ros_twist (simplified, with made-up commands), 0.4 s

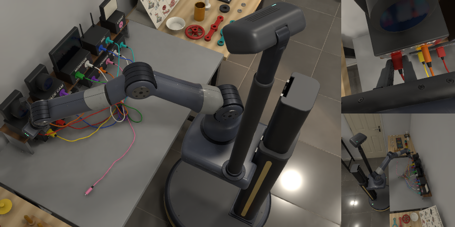R 670 395 154, 50 1 -86, 1 -100 -1, 20. Base. Camera -123 783 1320, 26 -50 -83, -88 -47 0

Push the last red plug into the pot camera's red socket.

twist: {linear: {x: 0.000, y: 0.000, z: 0.000}, angular: {x: -0.01, y: 0.00, z: 0.00}}
gripper: {position: 0.035}
cmd_vel: {linear: {x: 0.000, y: 0.000}, angular: {z: 0.000}}
